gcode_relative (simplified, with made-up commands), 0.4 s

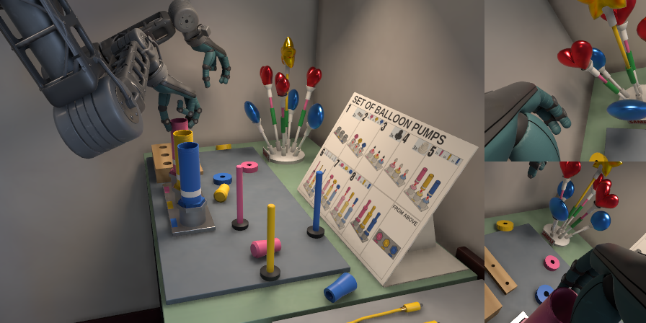R 329 118 962, 0 3 -100, 95 31 1, 38, tips 15 20 124, 24 73 126, 6 73 125, -10 43 56. L 477 350 1015, 0 -1 -100, -81 -58 1, 56, tips 15 -11 125, 23 -82 126, 6 -83 125, -10 -40 66. Base. Camera 209 -912 1285, 25 89 -38, 96 -27 -1

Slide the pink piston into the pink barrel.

T1 G91 G1 X-0.6 Y-0.7 Z-0.3 A0.3 B0.4 C-30.7 S23.1
T2 G91 G1 X0.0 Y0.0 Z0.0 A0.0 B0.0 C0.0 S56.8
